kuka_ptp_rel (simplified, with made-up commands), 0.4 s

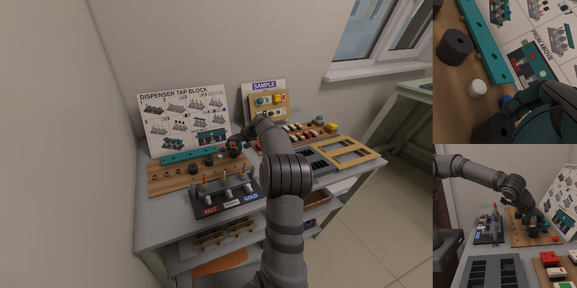R joints 11 29 -7 79 41 56 -73, 578 -51 38, 0 0 -100, 78 62 0, 36, tips 13 14 104, 18 62 105, 4 62 105. Torso joints 414. Camera 25 142 539, 77 -15 -62, -20 -98 0

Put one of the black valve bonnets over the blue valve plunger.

PTP_REL {A1 3.34, A2 -9.24, A3 1.50, A4 5.08, A5 -0.83, A6 11.43, A7 -9.46}
GRIP(20.8)
